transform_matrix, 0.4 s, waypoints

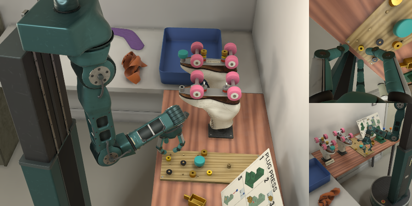R 256 229 76, 0 0 -100, 43 -90 0, 44, tips 0 -42 153, 21 12 152, -21 12 152. Base. Camera 466 -884 1261, -18 75 -64, 98 22 -2
matrix: 0.902 0.433 -0.002 0.256 0.433 -0.902 0.000 0.229 -0.002 -0.001 -1.000 0.076; gripper: 0.044; thumb: 0.000 -0.042 0.153; index: 0.021 0.012 0.152; middle: -0.021 0.012 0.152
base: 0.000 0.000 0.000

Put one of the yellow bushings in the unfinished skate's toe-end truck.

matrix: 0.864 0.504 -0.001 0.255 0.504 -0.864 -0.002 0.224 -0.002 0.001 -1.000 0.059
